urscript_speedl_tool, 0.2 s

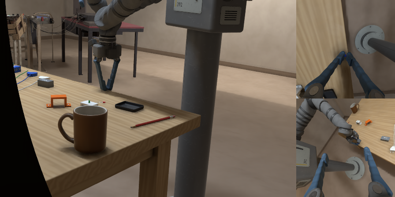R -207 30 1593, 42 60 -68, -89 43 -18, 124. L -140 356 1386, 0 100 0, 82 0 57, 6. Camera 1169, 1 27 96, 100 -5 0

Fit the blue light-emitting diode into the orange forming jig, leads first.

speedl(in_tool([0.000, 0.000, 0.000, 0.00, 0.00, 0.00]), a=5) # right
rq_move(0) # right
speedl(in_tool([-0.003, 0.009, 0.000, 0.00, 0.00, 0.29]), a=5) # left
rq_move(239) # left
